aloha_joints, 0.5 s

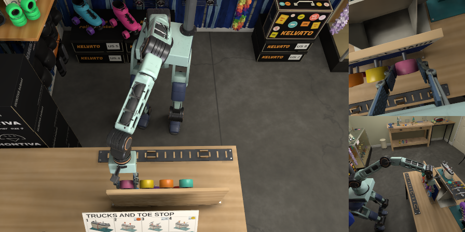R joints -12 57 -29 53 32 61 -26, 760 10 192, 26 5 -96, 20 -98 0, 55. Torso joints 358. Base. Camera 1047 203 1400, -46 -4 -89, -17 99 4
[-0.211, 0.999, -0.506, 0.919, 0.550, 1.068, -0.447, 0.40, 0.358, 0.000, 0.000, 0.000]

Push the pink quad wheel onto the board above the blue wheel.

[-0.211, 1.002, -0.506, 0.917, 0.550, 1.067, -0.446, 0.51, 0.358, 0.000, 0.000, 0.000]
